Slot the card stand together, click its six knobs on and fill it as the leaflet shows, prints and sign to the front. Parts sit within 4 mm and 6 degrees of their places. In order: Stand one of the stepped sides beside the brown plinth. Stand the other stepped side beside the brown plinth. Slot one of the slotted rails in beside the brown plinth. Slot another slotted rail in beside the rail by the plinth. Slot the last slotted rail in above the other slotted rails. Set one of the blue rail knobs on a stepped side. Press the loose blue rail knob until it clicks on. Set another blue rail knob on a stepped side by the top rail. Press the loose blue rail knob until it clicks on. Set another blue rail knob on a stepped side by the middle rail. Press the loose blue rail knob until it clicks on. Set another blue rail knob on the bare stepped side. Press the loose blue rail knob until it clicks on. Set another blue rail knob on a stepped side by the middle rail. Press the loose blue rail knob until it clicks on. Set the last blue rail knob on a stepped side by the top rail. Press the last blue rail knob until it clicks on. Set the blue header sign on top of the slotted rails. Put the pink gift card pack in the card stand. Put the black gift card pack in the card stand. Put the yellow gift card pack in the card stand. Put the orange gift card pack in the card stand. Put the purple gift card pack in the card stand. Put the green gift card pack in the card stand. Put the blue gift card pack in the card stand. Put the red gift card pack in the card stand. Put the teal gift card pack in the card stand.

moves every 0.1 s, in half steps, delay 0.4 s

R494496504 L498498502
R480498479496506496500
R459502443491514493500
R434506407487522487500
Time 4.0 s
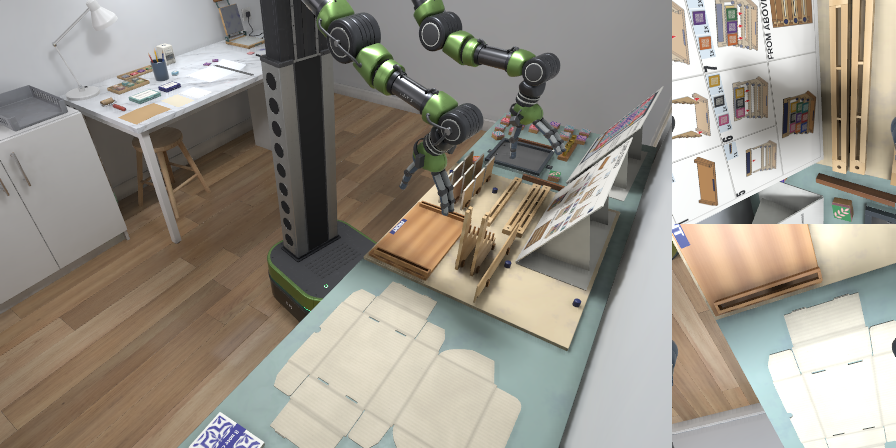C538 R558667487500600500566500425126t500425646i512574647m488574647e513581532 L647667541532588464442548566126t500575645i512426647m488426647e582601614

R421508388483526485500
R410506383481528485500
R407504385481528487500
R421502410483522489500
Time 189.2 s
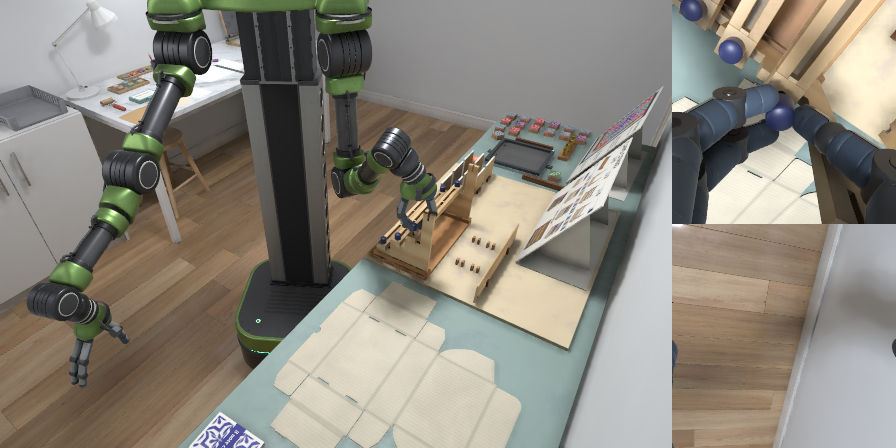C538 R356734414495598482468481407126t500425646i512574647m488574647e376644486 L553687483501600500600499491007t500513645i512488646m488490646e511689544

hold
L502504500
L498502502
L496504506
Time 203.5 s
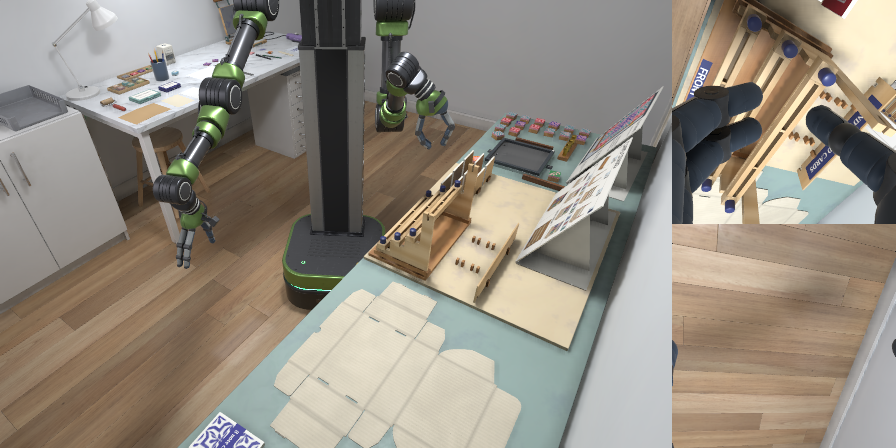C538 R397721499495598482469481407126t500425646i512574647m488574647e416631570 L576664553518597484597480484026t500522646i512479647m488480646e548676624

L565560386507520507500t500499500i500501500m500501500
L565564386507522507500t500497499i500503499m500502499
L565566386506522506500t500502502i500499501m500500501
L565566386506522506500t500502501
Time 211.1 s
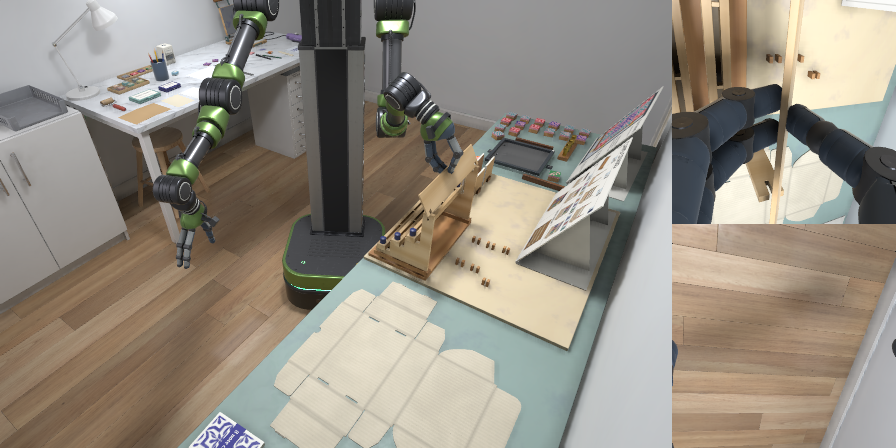C538 R397721499495598482469481407126t500425646i512574647m488574647e416631571 L575660508530593479575463446000t500508645i512493647m488493647e547668598

L496504506
L496504504500500502500
L498504504502500506500
L506502498511500515500
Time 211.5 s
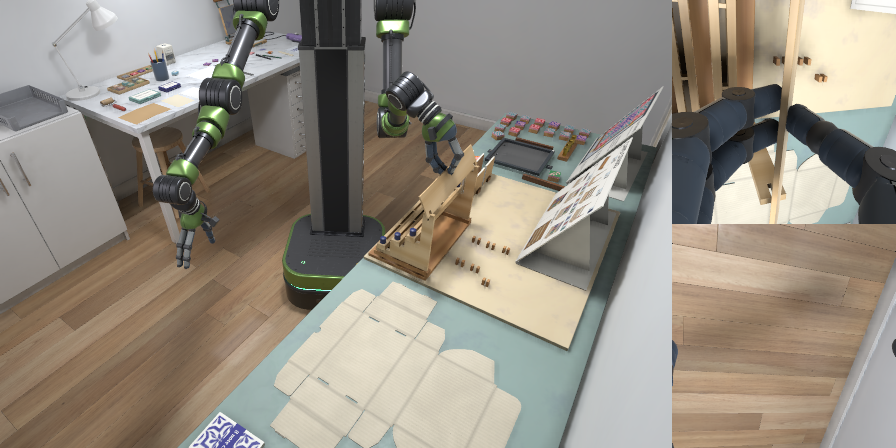C538 R397721499495598482469481407126t500425646i512574647m488574647e416631571 L575661508528594481577466446000t500508645i512493647m488493647e547667597

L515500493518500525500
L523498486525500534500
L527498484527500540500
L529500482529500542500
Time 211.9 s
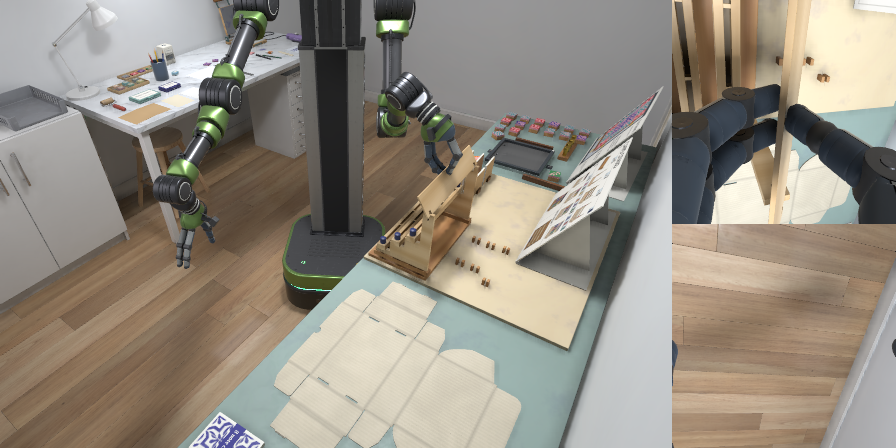C538 R397721499495598482469481407126t500425646i512574647m488574647e416631571 L575661509527594481577467445000t500508645i512493647m488493647e547667597

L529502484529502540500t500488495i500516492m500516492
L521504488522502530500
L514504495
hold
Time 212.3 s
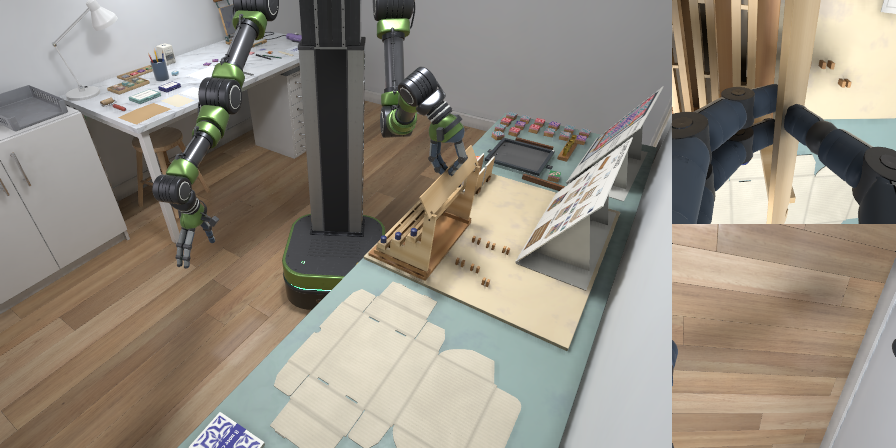C538 R397721499495598482469481407126t500425646i512574647m488574647e416631570 L577661507513599492581485443000t500507644i512492647m488492647e551663589

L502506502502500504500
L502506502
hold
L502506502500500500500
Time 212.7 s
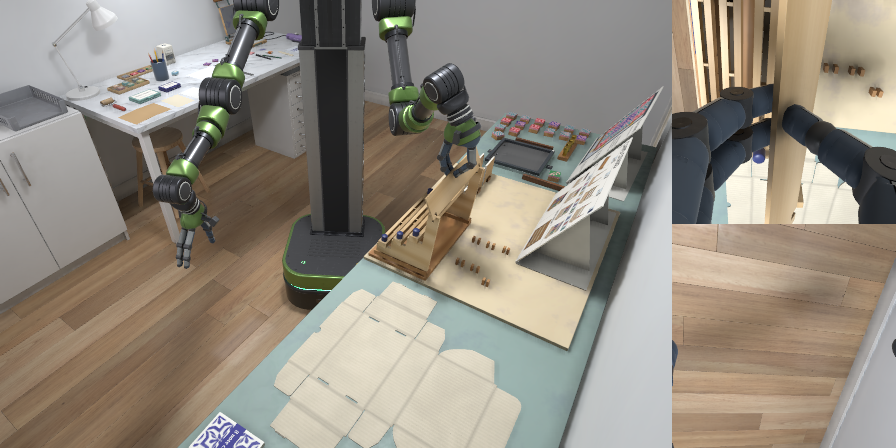C538 R397721499495598482469481407126t500425646i512574647m488574647e416631571 L580660505496600504581506442000t500507644i512491647m488492647e557656580

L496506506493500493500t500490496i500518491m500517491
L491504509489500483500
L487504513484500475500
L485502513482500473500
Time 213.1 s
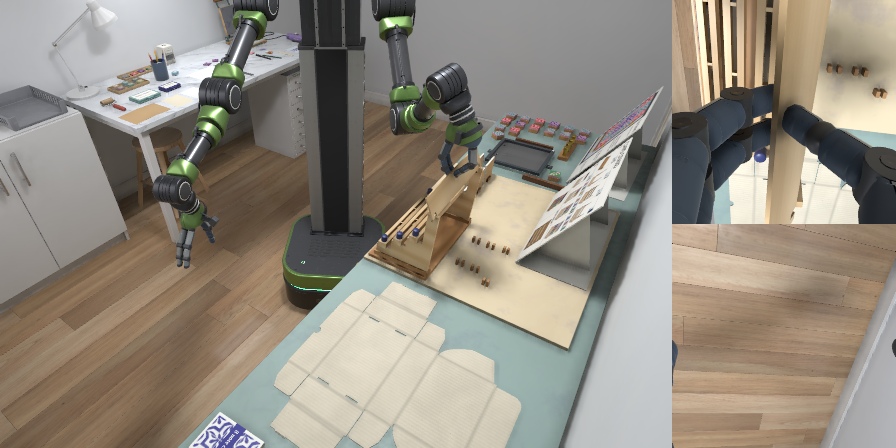C538 R397721499495598482469481407126t500425646i512574647m488574647e416631571 L580660505494600505581508442000t500507644i512491647m488492647e557656580

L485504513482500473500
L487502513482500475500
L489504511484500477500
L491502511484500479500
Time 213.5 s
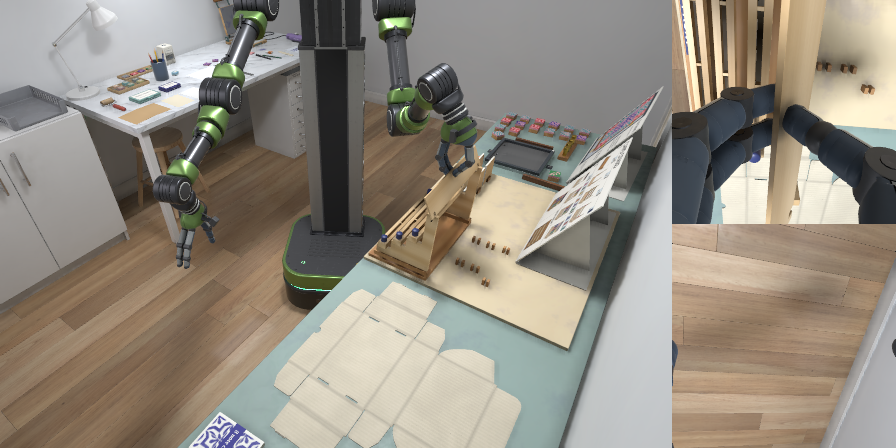C538 R397721499495598482469481407126t500425646i512574647m488574647e416631570 L579660506503600499581497442000t500507644i512492647m488492647e555659583

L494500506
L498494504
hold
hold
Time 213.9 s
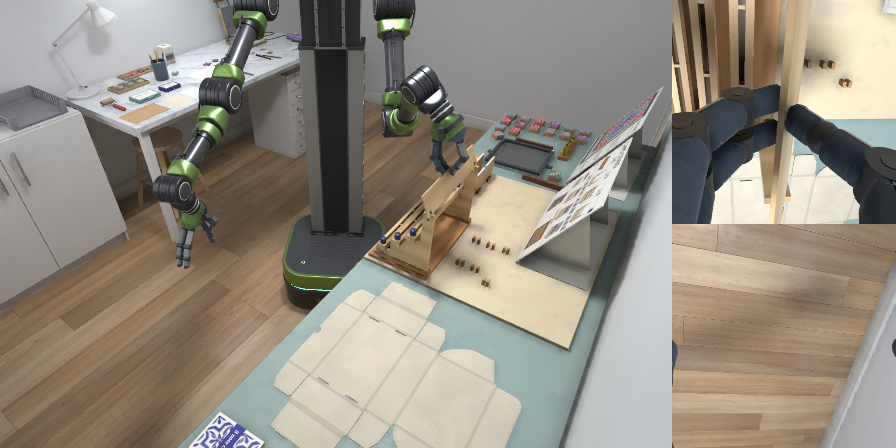C538 R397721499495598482469481407126t500425646i512574647m488574647e416631571 L577660507516598490580481443000t500508644i512493647m488493646e551663589

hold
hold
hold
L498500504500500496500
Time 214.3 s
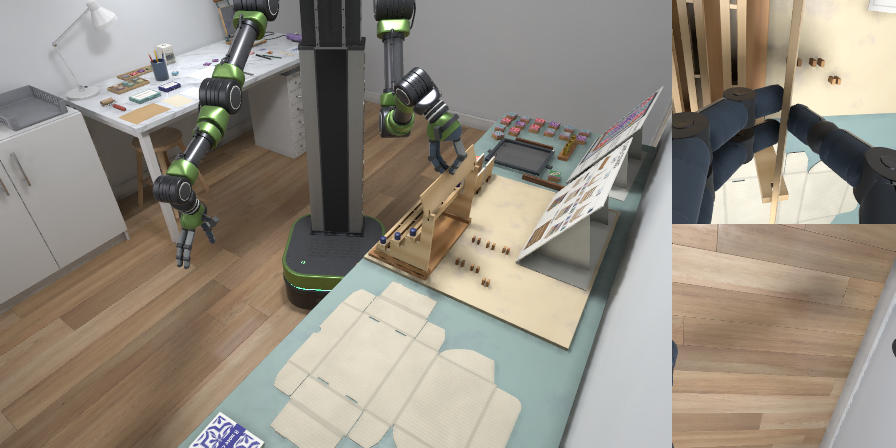C538 R397721499495598482469481407126t500425646i512574647m488574647e416631571 L576660507520597486579475444000t500509645i512493647m488493646e549665592

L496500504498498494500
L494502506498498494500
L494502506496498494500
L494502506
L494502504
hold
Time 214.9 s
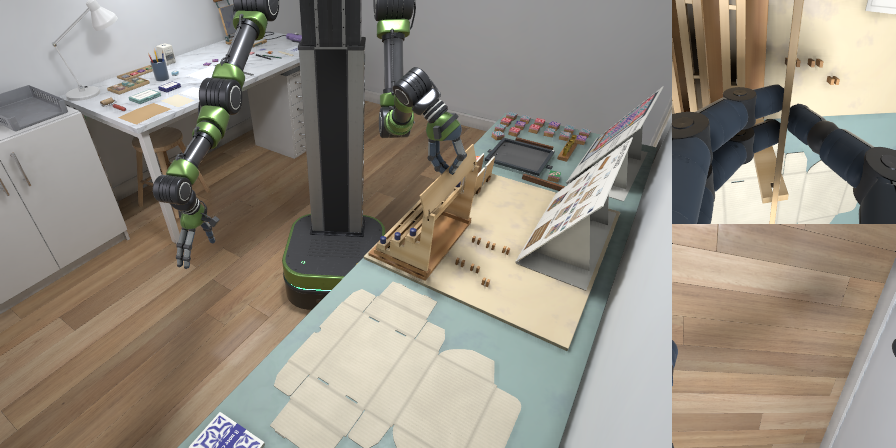C538 R397721499495598482469481407126t500425646i512574647m488574647e416631571 L576660508522597486579474444000t500509645i512493647m488493646e549665593

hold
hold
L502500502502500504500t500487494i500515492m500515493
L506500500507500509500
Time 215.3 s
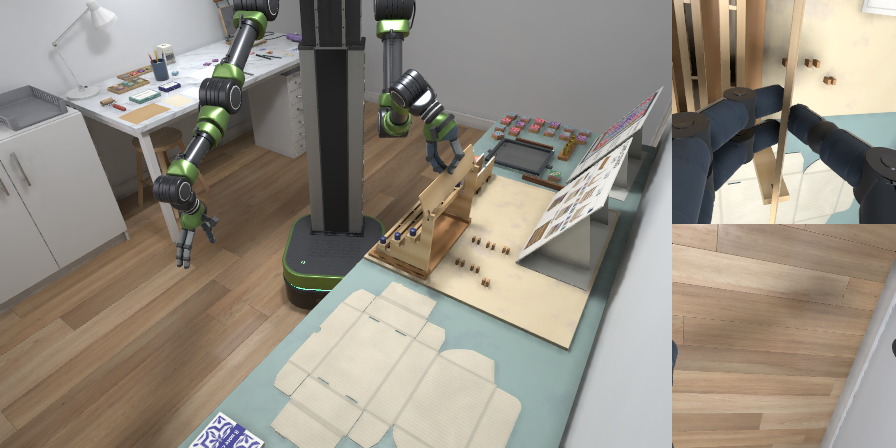C538 R397721499495598482469481407126t500425646i512574647m488574647e416631571 L575660508524596485579471445000t500509645i512493647m488493646e548666594

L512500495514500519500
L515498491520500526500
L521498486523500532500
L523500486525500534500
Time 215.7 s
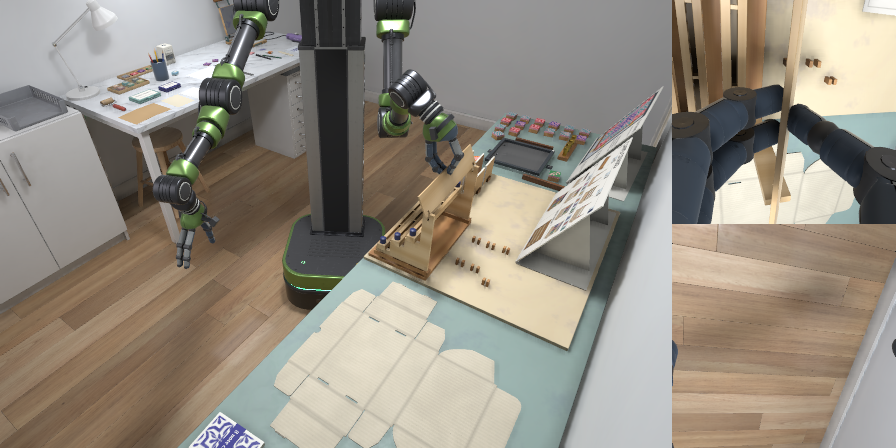C538 R397721499495598482469481407126t500425646i512574647m488574647e416631571 L575661508524596485579472445000t500509645i512493647m488493646e548666594

L521502488523500532500
L519504490518500527500
L512502495512500519500
hold
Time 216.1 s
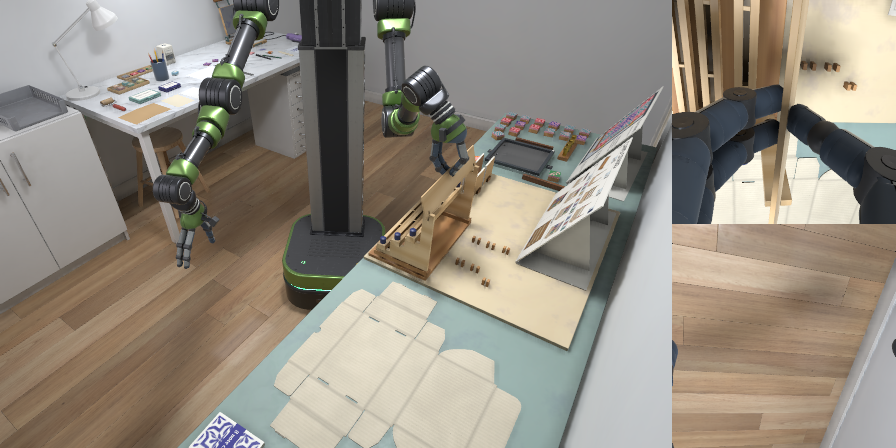C538 R397721499495598482469481407126t500425646i512574647m488574647e416631571 L577661507510599495581488443000t500509645i512493646m488493646e551662588

hold
hold
L500498502
hold
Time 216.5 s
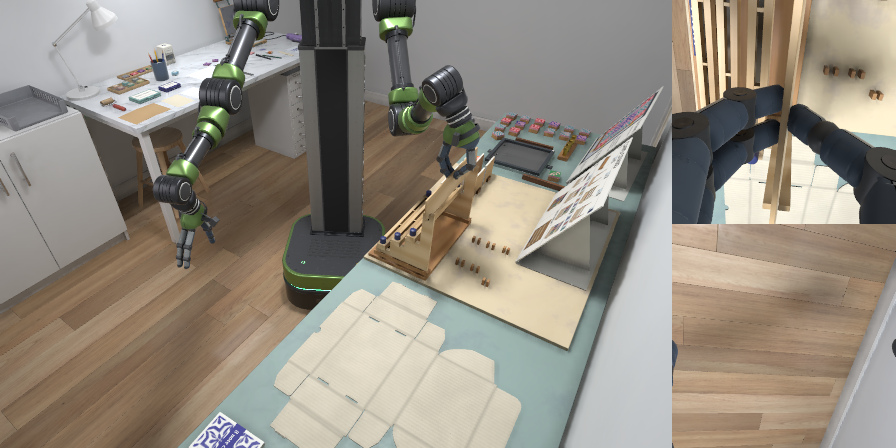C538 R397721499495598482469481407126t500425646i512574647m488574647e416631571 L579662505496600505582506443000t500509645i512494646m488493646e556657581

hold
L504504502504500504500
L506508502507500507500
L506512502508500505500
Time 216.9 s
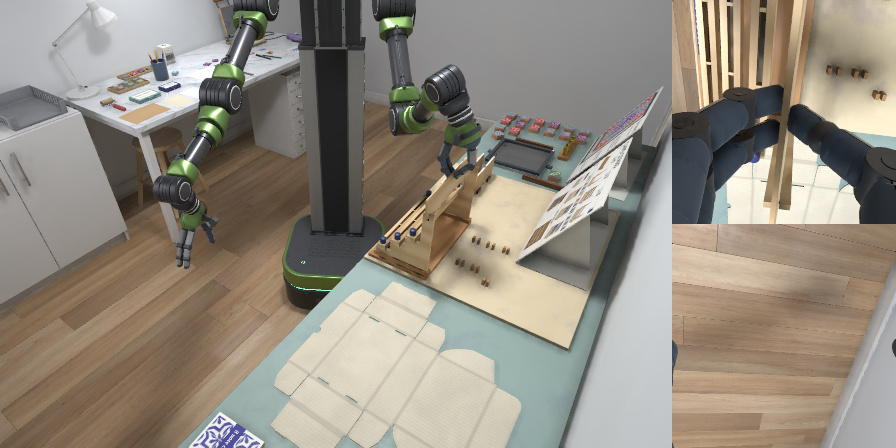C538 R397721499495598482469481407126t500425646i512574647m488574647e416631571 L579661505495600505582507443000t500509645i512494646m488493646e557657581

L504512502
L504508504
L504504506
L505500510
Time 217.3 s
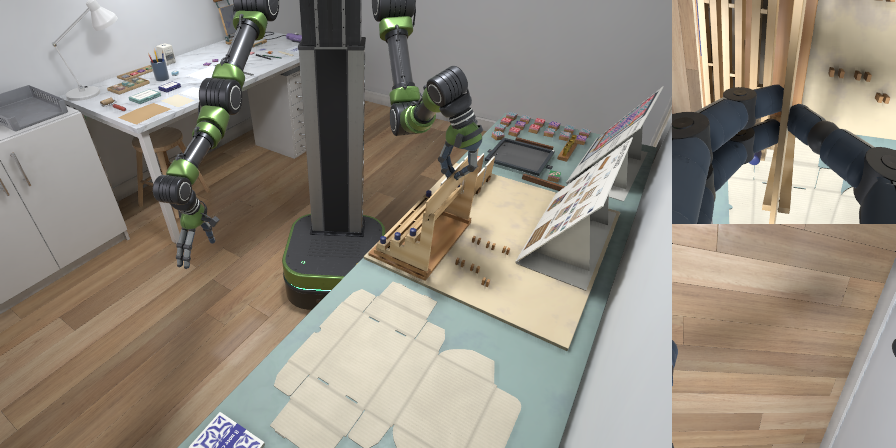C538 R397721499495598482469481407126t500425646i512574647m488574647e416631571 L580662505493599507582510443000t500509645i512494646m488493646e557656580

L507500511
L507500511
L507500509
L505500510
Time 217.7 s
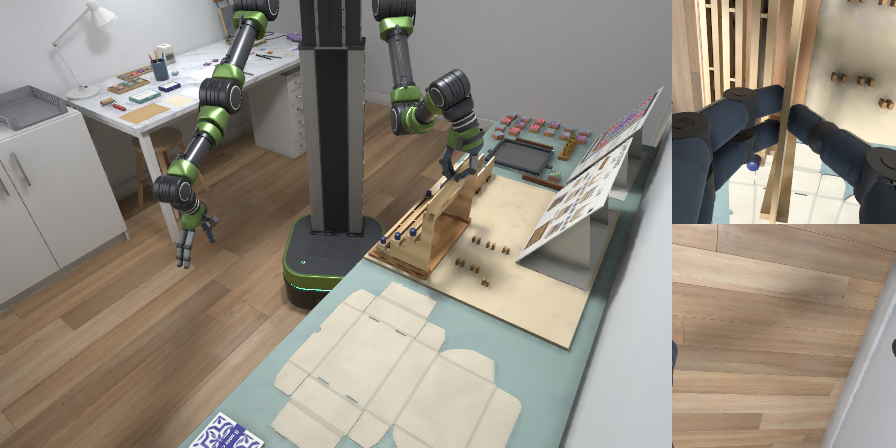C538 R397721499495598482469481407126t500425646i512574647m488574647e416631571 L581664505493599509581511443000t500509645i512494646m488493646e558656580

L505500510
L505500510
hold
L500500504498500502500
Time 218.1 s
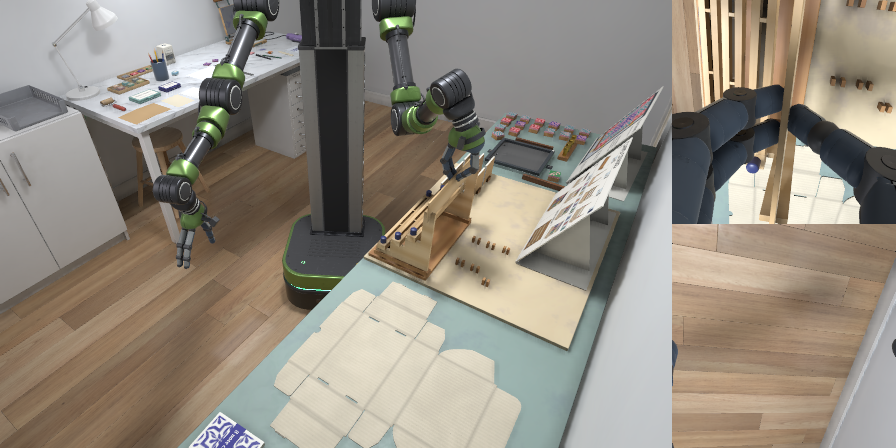C538 R397721499495598482469481407126t500425646i512574647m488574647e416631571 L582664507493599509581511443000t500509645i512494646m488493646e558657581

L498500500496500502500
L494500494496500502500
L491500489496500502500
L489500487
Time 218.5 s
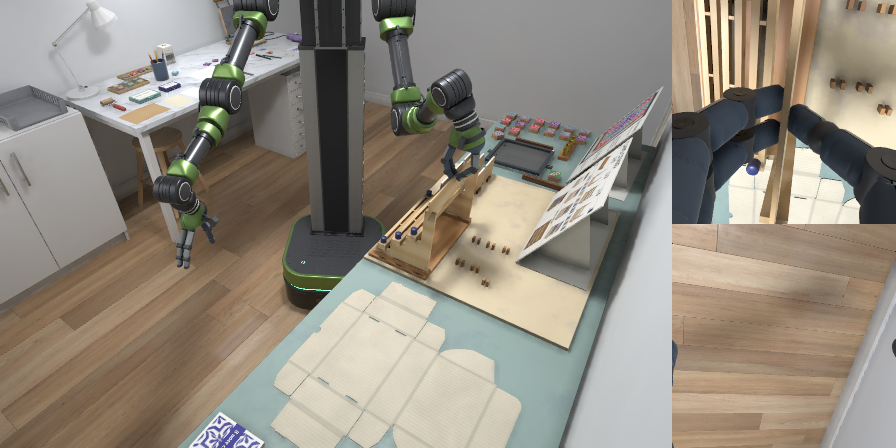C538 R397721499495598482469481407126t500425646i512574647m488574647e416631571 L582664507492599509581511443000t500509645i512494646m488493646e559657582

L489500487
L491500489
L493500493
L498500500
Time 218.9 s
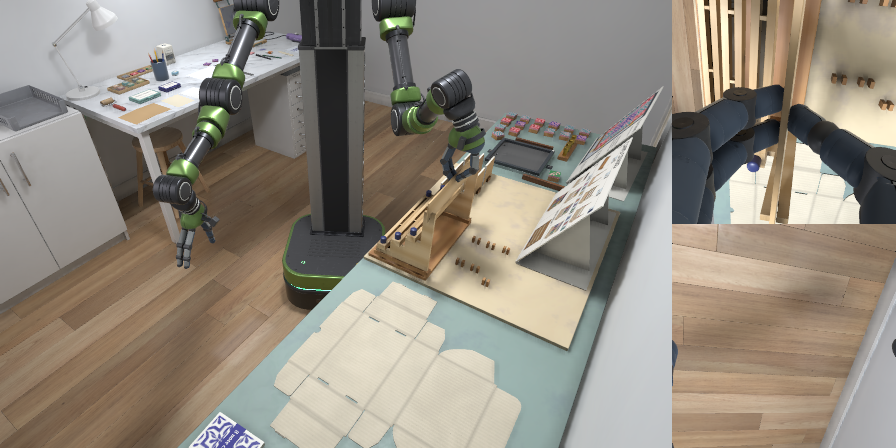C538 R397721499495598482469481407126t500425646i512574647m488574647e416631571 L581665506491599507581511443000t500509645i512494646m488493646e559657582

L503502508
L505502512
L507502511
hold
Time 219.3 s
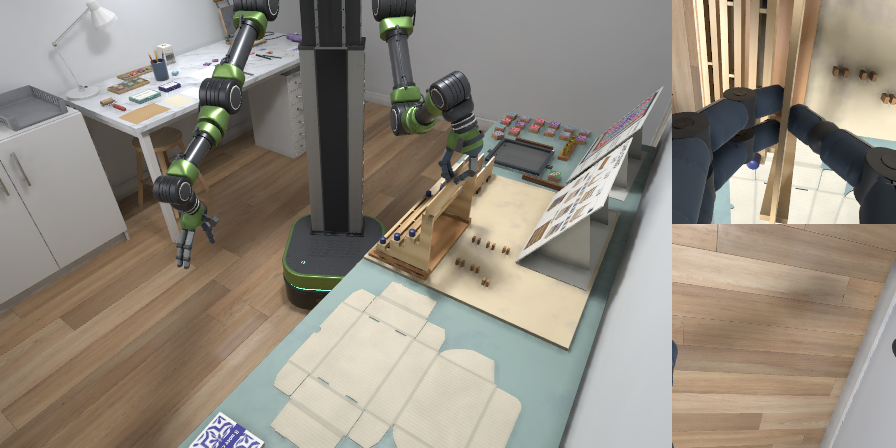C538 R397721499495598482469481407126t500425646i512574647m488574647e416631571 L580665504491599507581512443000t500509645i512494646m488493646e558657581

hold
hold
L500498504
hold
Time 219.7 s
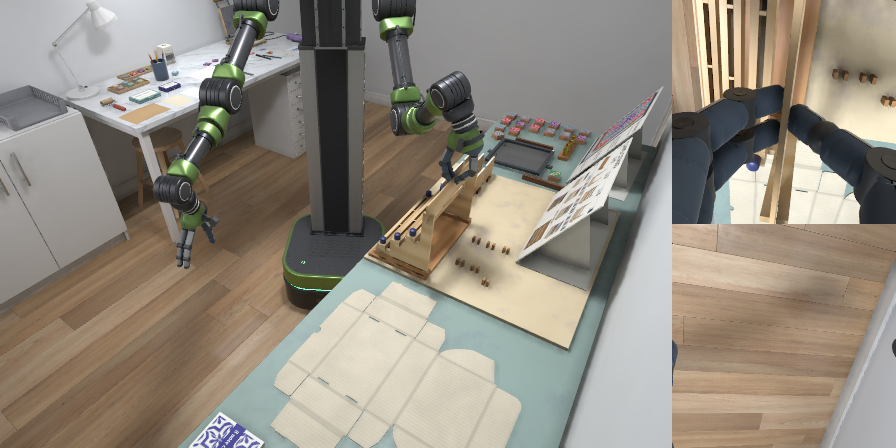C538 R397721499495598482469481407126t500425646i512574647m488574647e416631571 L581666505491599507581512443000t500509645i512494646m488493646e558657582

hold
L500506502
L500512502
L500514502
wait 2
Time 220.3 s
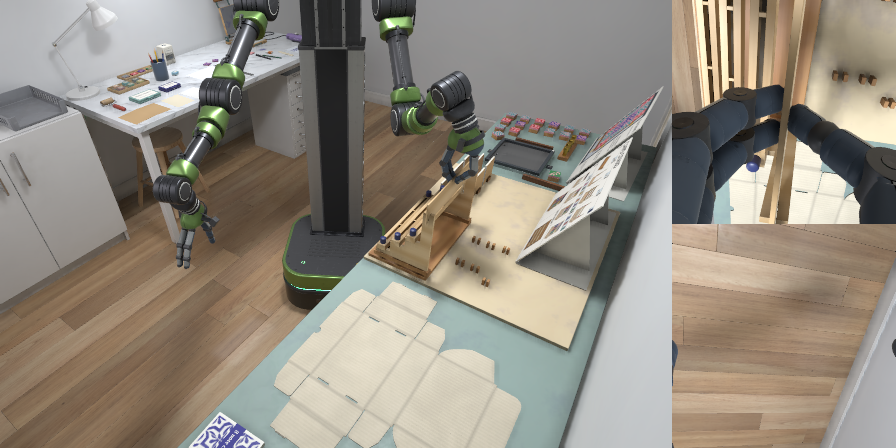C538 R397721499495598482469481407126t500425646i512574647m488574647e416631571 L581666506491599507581512443000t500509645i512494646m488493646e558658582

hold
Lt500494498i500508497m500508497
Lt500501500i500501500m500501500
Lt500502500i500498500m500499500
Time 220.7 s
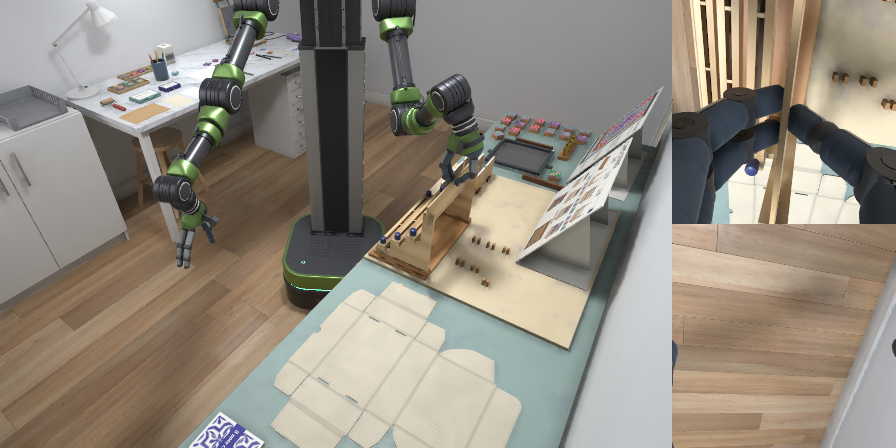C538 R397721499495598482469481407126t500425646i512574647m488574647e416631571 L581667506491599507581512443000t500509645i512494646m488493646e558658583

Lt500503500i500497500m500497500
Lt500503500i500496500m500496500
Lt500507500i500491500m500491500
Lt500506500
Lt500504500
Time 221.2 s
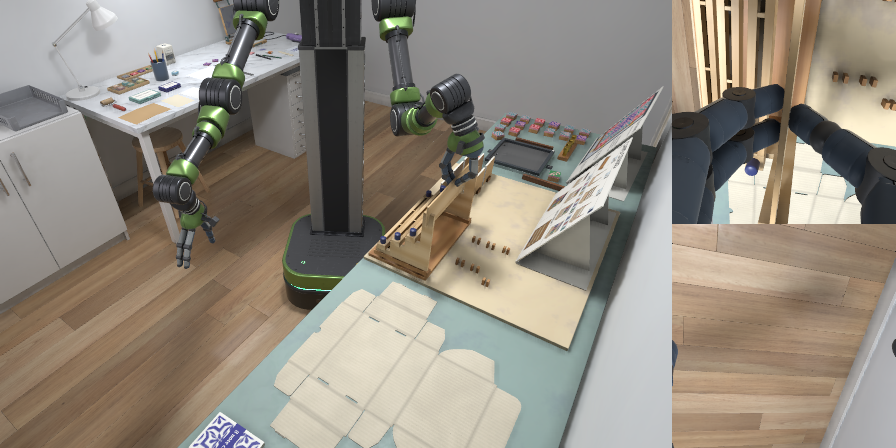C538 R397721499495598482469481407126t500425646i512574647m488574647e416631571 L581667506491599507581511443001t500511645i512492647m488492647e558658583

Li500498500m500498500
hold
L498484504
L494456506500500498500
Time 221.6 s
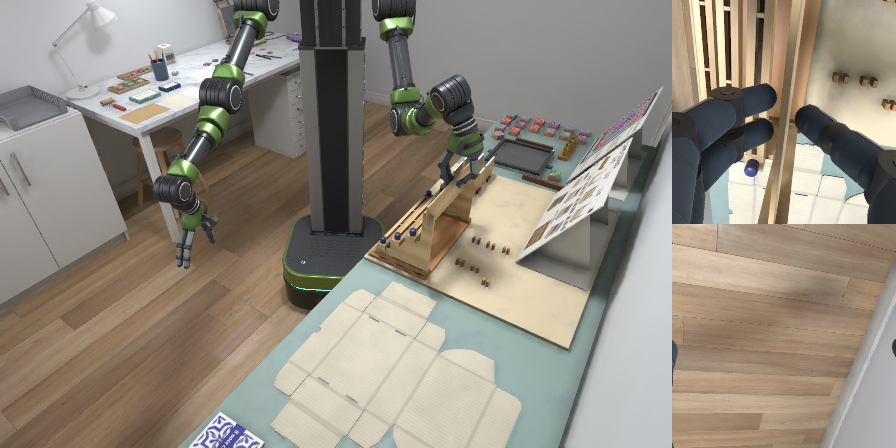C538 R397721499495598482469481407126t500425646i512574647m488574647e416631571 L581668506491599507581512443014t500517645i512485647m488485647e558658583

L481434516494502496500
L458424531487504493500
L445432540483506491500
L443446545483506491500
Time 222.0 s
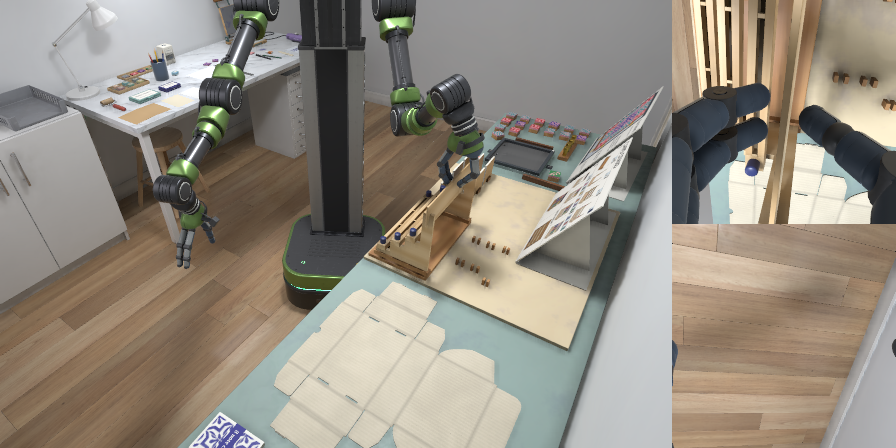C538 R397721499495598482469481407126t500425646i512574647m488574647e416631571 L581667506491599507581512443018t500518645i512483647m488483647e558658583

L457462536487504493500
L474478522
hold
hold
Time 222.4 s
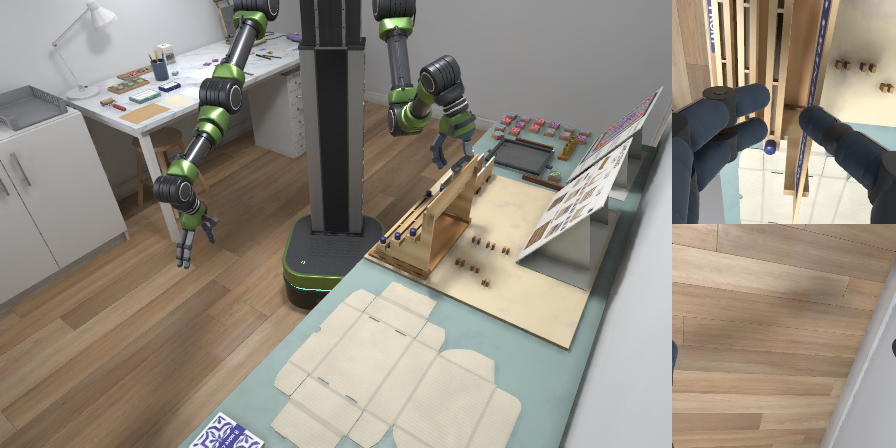C538 R397721499495598482469481407126t500425646i512574647m488574647e416631571 L575656510495600501580505441018t500518645i512483647m488483647e556658582

hold
hold
hold
B497502504
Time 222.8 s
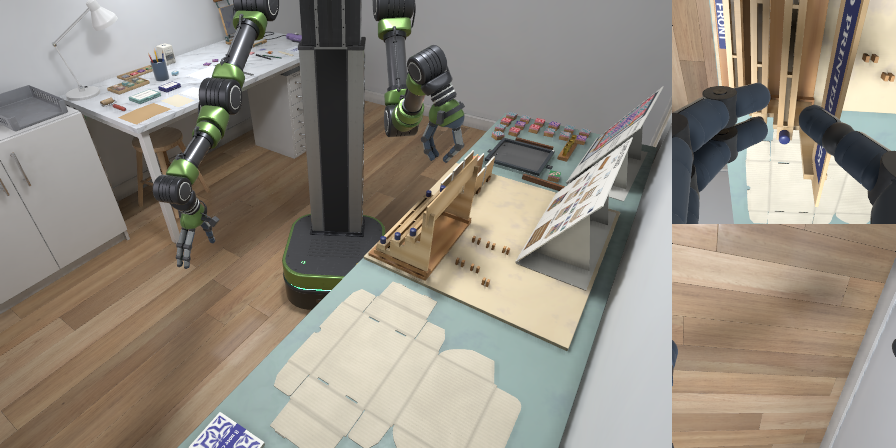C538 R397721499495598482469481407126t500425646i512574647m488574647e416631571 L571653513497600496580500440018t500518645i512483647m488483647e553660584

B487508515
B474517529
B463524543
B455528552
B451529555
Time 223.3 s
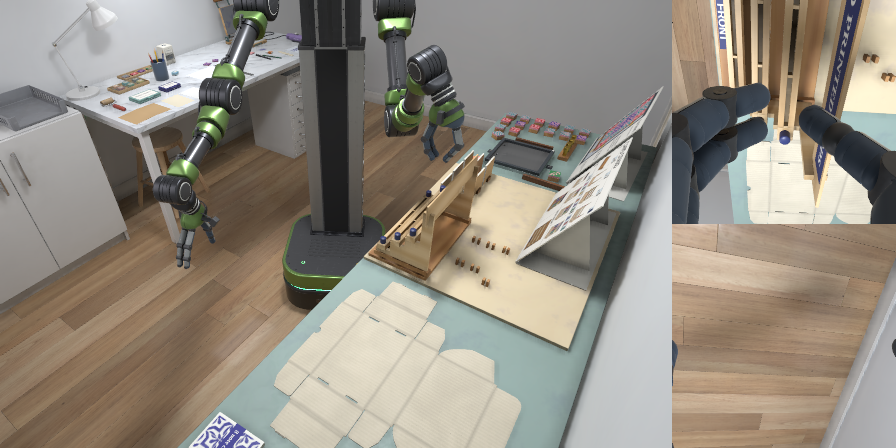C538 R398721499495598482469481407126t500425646i512574647m488574647e416631571 L571653513497600497580500440018t500518645i512483647m488483647e553660585

B454528552
B462524544
B473517532
B486509517
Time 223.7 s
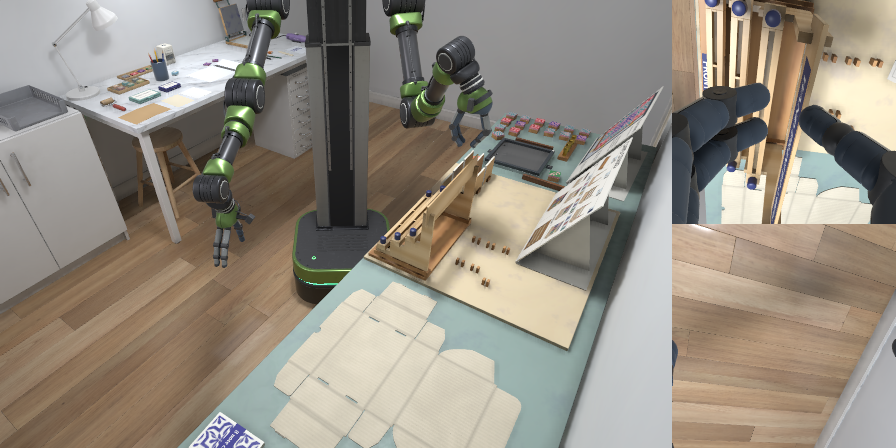C538 R427721501497598481480481404126t500425646i512574647m488574647e438632576 L598653537497600496586500449018t500518645i512483647m488483647e572660606

hold
hold
hold
hold
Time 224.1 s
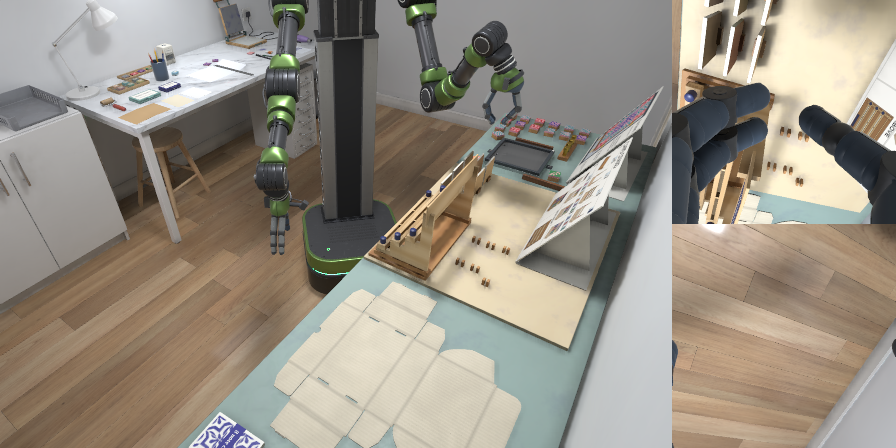C538 R461720512499598481493480402126t500425646i512574647m488574647e461630585 L626652568497600495592501461018t500518645i512483647m488483647e590660632

hold
hold
hold
hold
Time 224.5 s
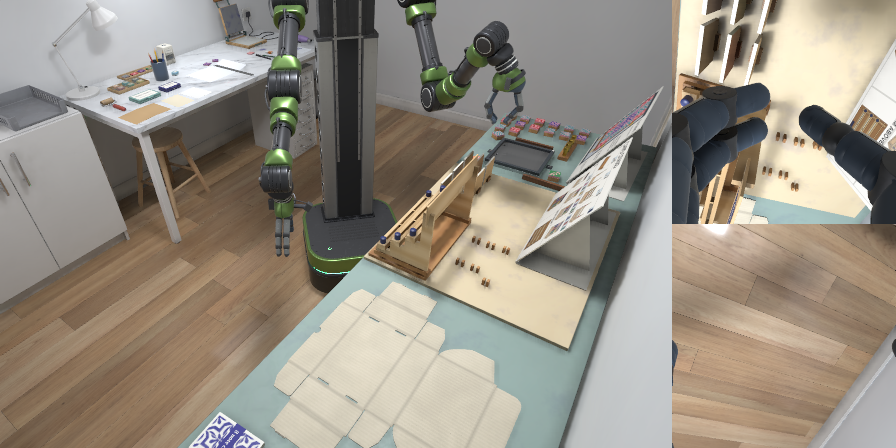C538 R462722510500598481494481402126t500425646i512574647m488574647e462630585 L626653568498600496592500462018t500518645i512483647m488483647e591660633

hold
hold
hold
hold
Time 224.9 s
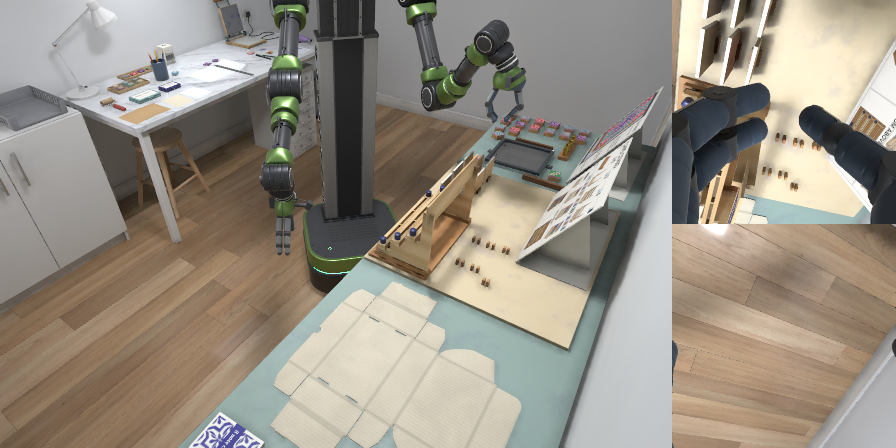C538 R463721511500598481494481402126t500425646i512574647m488574647e462631585 L627652570498600496592500462018t500518645i512483647m488483647e591660634

hold
L485508517500504500500i500501500m500501500
L471522534502510500500t500496499i500504499m500504499
L456546552502514498500t500498501i500502500m500502500
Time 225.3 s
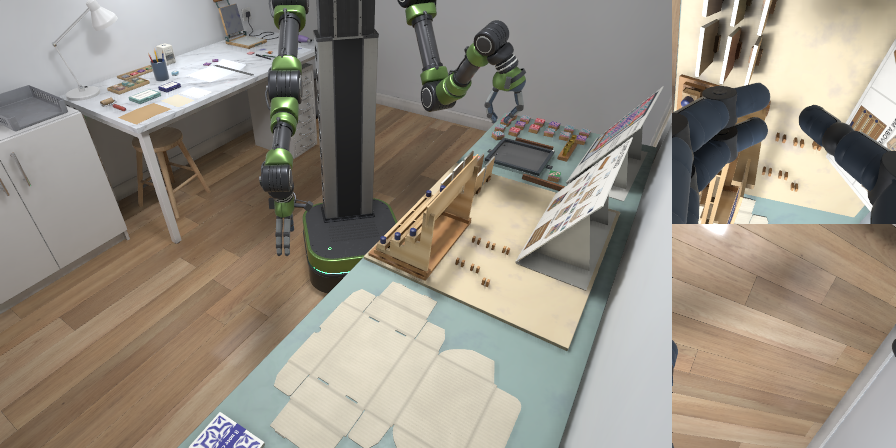C538 R462721511500598481494481402126t500425646i512574647m488574647e462631585 L627653569498600496592500462018t500518645i512483647m488483647e591660634

L449568562504518498500t500496499i500504499m500504499
L445586569504518498500t500500501i500499500m500499500
L443594571504520498500t500501500i500499500m500499500
L443600569504520498500
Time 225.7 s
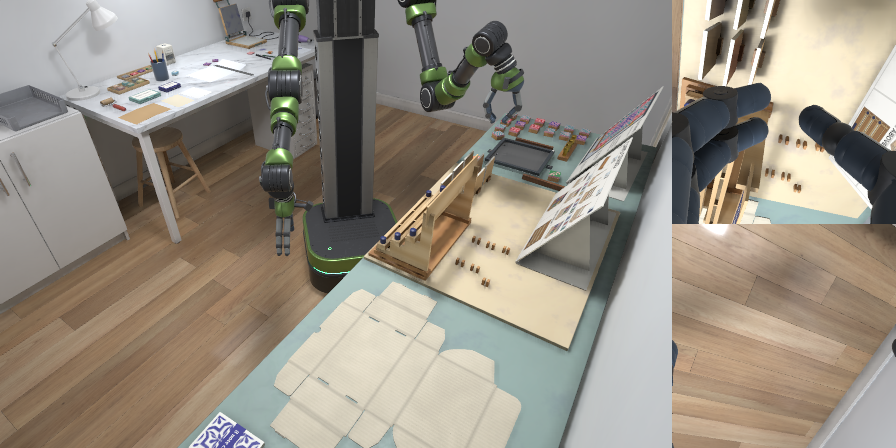C538 R462721511500598481494481402126t500425646i512574647m488574647e462631585 L625654571498600496592500460016t500517645i512484647m488484647e590661636

L447604564502518500500
L454612556502516500500
L463618545502512500500
L472616532
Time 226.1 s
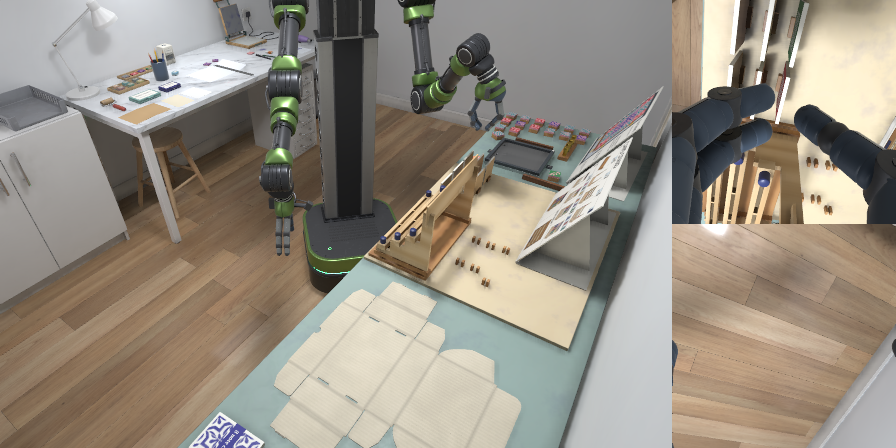C538 R462721511500598481494481402126t500425646i512574647m488574647e462631585 L617666581499600498587500452013t500515645i512486646m488485646e583670650

L482606522500506500500
L491588513
L495570508
L498544506
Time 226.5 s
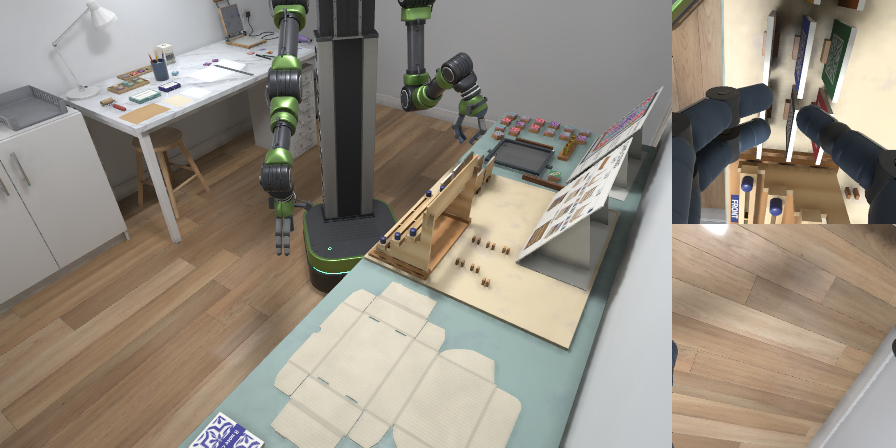C538 R462721511500598481494481402126t500425646i512574647m488574647e462631585 L609683590500600500583500444014t500516645i512485646m488485646e577676669

hold
hold
L500502502
hold
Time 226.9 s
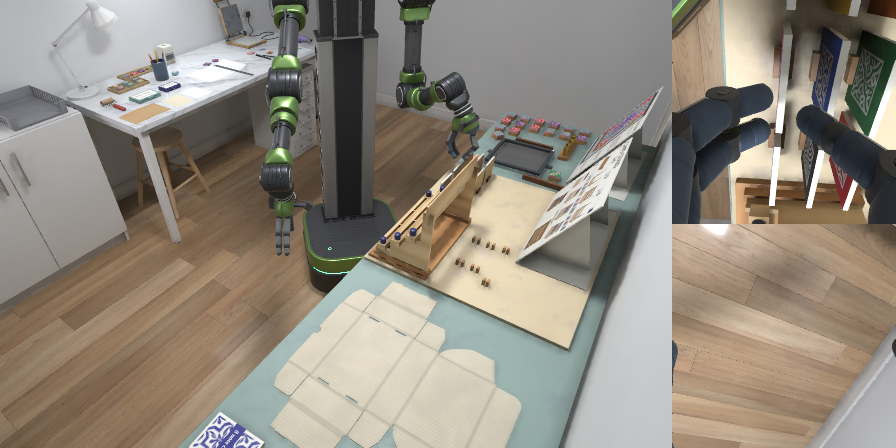C538 R462721511500598481494481402126t500425646i512574647m488574647e462631585 L607698592500600500581500442014t500516645i512485646m488485646e574677679

L500500502
L500502502
L500514502
L500526500500500498500
